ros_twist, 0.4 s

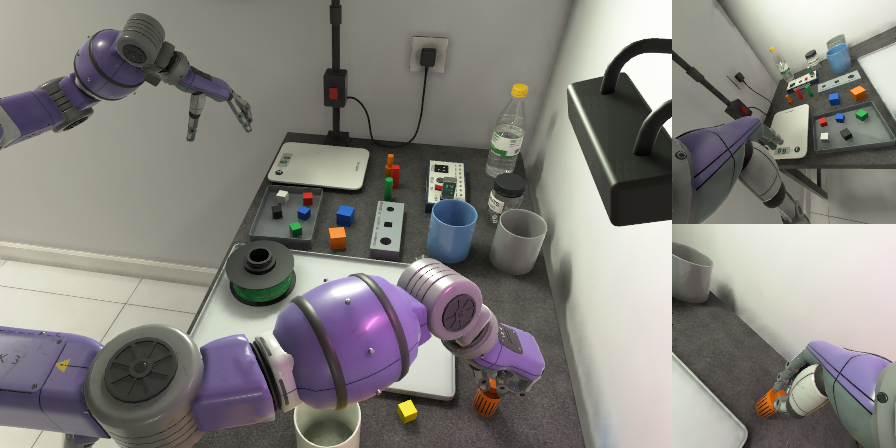R 764 -357 66, 0 0 -100, 94 -34 0, 5, tips 15 36 124, 24 56 125, 6 57 125, -10 41 60. L 527 299 151, 0 0 -100, -100 0 0, 96, tips 15 12 123, 21 -106 124, 4 -106 125, -13 -107 122. Base. Camera 444 -609 649, 27 71 -65, 94 -35 0

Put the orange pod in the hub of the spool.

right_twist: {linear: {x: -0.019, y: 0.029, z: 0.049}, angular: {x: 0.00, y: 0.00, z: 0.01}}
right_gripper: {position: 0.000}
right_thumb: {thumb_x: 0.000, thumb_y: 0.000, thumb_z: 0.000}
right_index: {index_x: 0.000, index_y: 0.000, index_z: 0.000}
right_middle: {middle_x: 0.000, middle_y: 0.000, middle_z: 0.000}
right_ring: {ring_x: 0.000, ring_y: 0.003, ring_z: -0.006}
left_twist: {linear: {x: 0.000, y: 0.000, z: 0.000}, angular: {x: 0.00, y: 0.00, z: 0.00}}
left_gripper: {position: 0.096}
left_thumb: {thumb_x: 0.000, thumb_y: 0.000, thumb_z: 0.000}
left_index: {index_x: 0.000, index_y: 0.000, index_z: 0.000}
left_middle: {middle_x: 0.000, middle_y: 0.000, middle_z: 0.000}
left_ring: {ring_x: 0.000, ring_y: 0.000, ring_z: 0.000}
cmd_vel: {linear: {x: 0.000, y: 0.000}, angular: {z: 0.000}}
